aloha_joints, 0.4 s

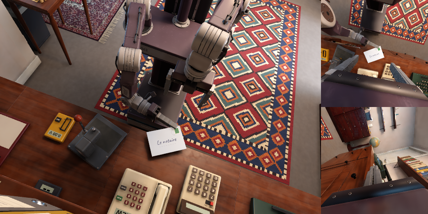R joints -15 86 94 118 89 -89, 428 151 33, 22 98 -1, 2 1 100, 2. L joints -9 24 59 0 96 9, 452 129 348, 0 0 -100, 0 100 0, 110. Torso joints 611. Camera 822 94 948, -45 -4 -89, -33 94 13
[-0.150, 0.426, 1.037, 0.000, 1.680, 0.149, 1.00, -0.263, 1.506, 1.633, 2.051, 1.558, -1.558, 0.01, 0.611]

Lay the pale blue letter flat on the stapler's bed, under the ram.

[-0.150, 0.427, 1.036, 0.000, 1.680, 0.149, 1.00, -0.196, 1.251, 2.067, 2.194, 1.623, -1.620, 0.00, 0.611]
